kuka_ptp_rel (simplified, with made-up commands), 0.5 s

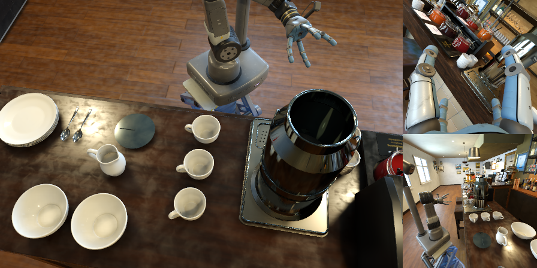R joints -70 -18 143 -89 81 -139, 305 127 145, 97 -23 -10, -24 -97 -10, 126, tips 0 -73 123, 72 0 123, 0 72 123, -72 0 123. Torso joints 206. Camera 729 -554 938, -42 25 -87, 57 82 -4

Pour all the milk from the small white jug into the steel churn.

PTP_REL {A1 -0.04, A2 -0.07, A3 0.02, A4 0.01, A5 0.02, A6 -0.06}
GRIP(114.4)
SET_thumb({thumb_x 0.0, thumb_y 11.9, thumb_z 3.2})
SET_index({index_x -2.5, index_y 0.0, index_z 0.1})
SET_middle({middle_x 0.0, middle_y -6.0, middle_z 0.9})
